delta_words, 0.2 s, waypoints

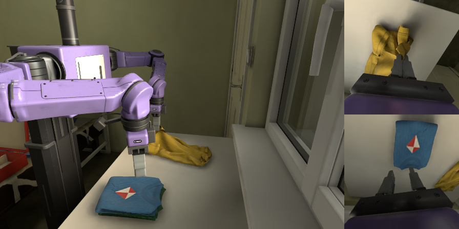R -86 325 497, 2 100 9, -21 -8 98, 40. L -72 407 957, -1 100 -5, 14 5 99, 6. Base. Camera 1258, 0 33 94, 100 -1 0

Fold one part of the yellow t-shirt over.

R right 0 tipaway 0 L right 2 down 8 away 10 tipnear 9 tipleft 1 close 6 B500500500
